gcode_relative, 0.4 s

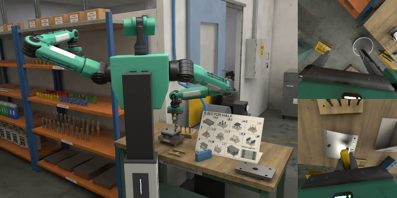R 427 -189 180, 0 0 -100, -25 -97 0, 15. L 301 504 642, 0 0 -100, 0 -100 0, 110. Base. Camera -1424 -196 773, 97 11 -22, 10 -99 -4

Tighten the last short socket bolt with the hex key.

T1 G91 G1 X-1.3 Y-0.8 Z0.0 A0.1 B0.1 C-50.3 S0.0
